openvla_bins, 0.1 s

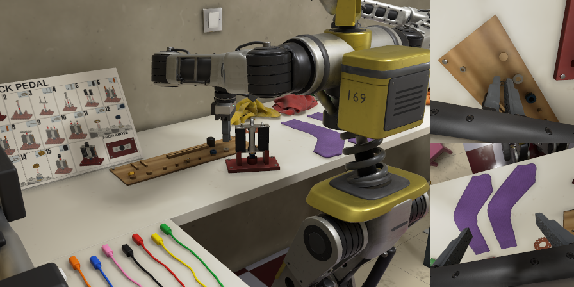R 391 -225 1389, 3 93 35, -82 22 -52, 110. L 36 -20 1409, 3 93 36, -21 36 -91, 9. Base. Camera 1347, -3 -93 -36

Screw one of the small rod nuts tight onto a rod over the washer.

128 128 128 128 128 128 255 131 120 111 128 115 123 0 128 128 128
